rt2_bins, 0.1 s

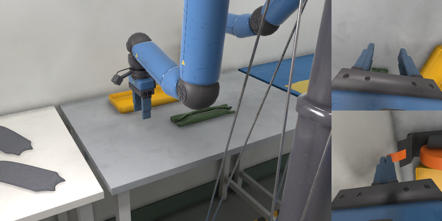R 738 -173 126, 50 -4 -86, -86 6 -50, 1. L 412 213 80, 0 0 -100, 100 -3 0, 56. Base. Camera -506 643 574, 78 -44 -44, -49 -87 0

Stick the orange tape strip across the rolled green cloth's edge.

0 122 128 136 128 128 128 255 128 128 128 128 128 128 102 128 128 128
